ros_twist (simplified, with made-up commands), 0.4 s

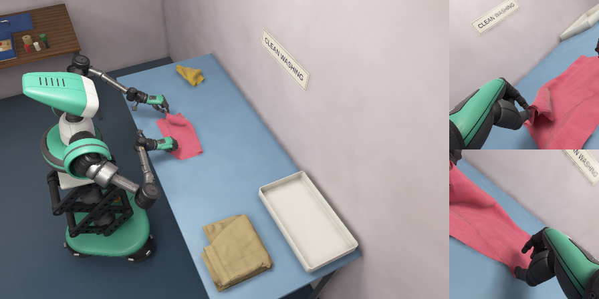R 476 -57 830, 39 0 -92, 92 0 39, 17, tips 15 24 124, 15 70 125, 6 43 74, -10 40 66, -22 39 59. L 526 176 891, 45 -21 -87, -79 36 -49, 0, tips 16 -39 124, 17 -53 125, 6 -45 63, -10 -43 56, -22 -41 51. Base. Camera 190 -1274 2320, 28 57 -77, 91 -42 2

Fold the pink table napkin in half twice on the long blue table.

right_twist: {linear: {x: 0.000, y: -0.002, z: -0.004}, angular: {x: -0.01, y: 0.04, z: 0.00}}
right_gripper: {position: 0.017}
right_thumb: {thumb_x: 0.000, thumb_y: 0.000, thumb_z: 0.000}
right_index: {index_x: 0.000, index_y: 0.000, index_z: 0.000}
right_middle: {middle_x: 0.000, middle_y: 0.000, middle_z: 0.000}
right_ring: {ring_x: 0.000, ring_y: 0.000, ring_z: 0.000}
right_little: {little_x: 0.000, little_y: 0.000, little_z: 0.000}
left_twist: {linear: {x: -0.006, y: 0.000, z: -0.005}, angular: {x: 0.00, y: -0.01, z: -0.01}}
left_gripper: {position: 0.000}
left_thumb: {thumb_x: 0.000, thumb_y: 0.000, thumb_z: 0.000}
left_index: {index_x: 0.000, index_y: 0.000, index_z: 0.000}
left_middle: {middle_x: 0.000, middle_y: 0.000, middle_z: 0.000}
left_ring: {ring_x: 0.000, ring_y: 0.000, ring_z: 0.000}
left_little: {little_x: 0.000, little_y: 0.000, little_z: 0.000}
cmd_vel: {linear: {x: 0.000, y: 0.000}, angular: {z: 0.000}}
